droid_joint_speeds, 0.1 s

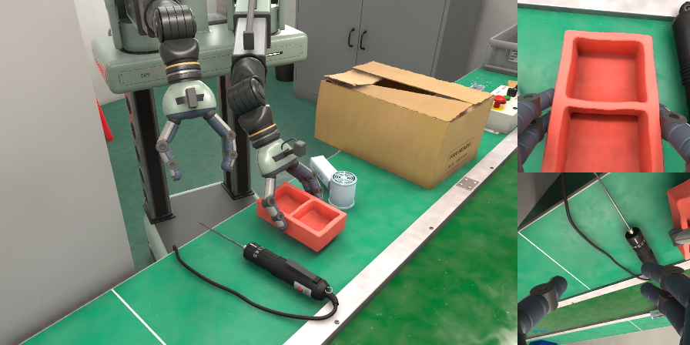R joints 6 94 62 0 -66 -88, 641 -230 182, 46 -5 -89, 13 99 1, 72, tips 0 -45 145, 12 44 147, -12 44 147. L joints -28 79 160 -30 -58 150, 680 -50 51, 53 20 -83, 36 -93 0, 87, tips 0 54 146, 12 -50 146, -12 -50 146. Torso joints 607. Camera 1266 -422 575, -76 37 -53, 44 90 -1

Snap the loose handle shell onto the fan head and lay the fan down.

[0.00, 0.00, 0.000, 0.00, 0.00, 0.00, 0.43, 0.000, 0.000, 0.000, 0.000, 0.000, 0.000, 0.000, 0.000, 0.000, 0.00, -0.07, 0.011, -0.02, 0.06, 0.04, 0.42, 0.000, 0.016, -0.003, 0.000, -0.012, -0.001, 0.000, -0.016, 0.000, 0.000]
